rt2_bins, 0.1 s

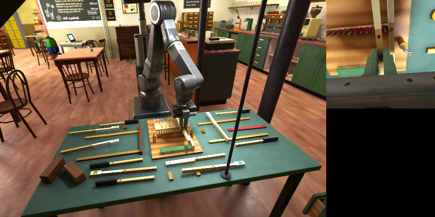R 474 125 832, 4 0 -100, 0 100 0, 9. Base. Camera 1131 -67 1323, -86 13 -49, 16 99 -3

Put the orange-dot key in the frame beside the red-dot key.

0 128 128 126 128 128 128 254 128 128 128
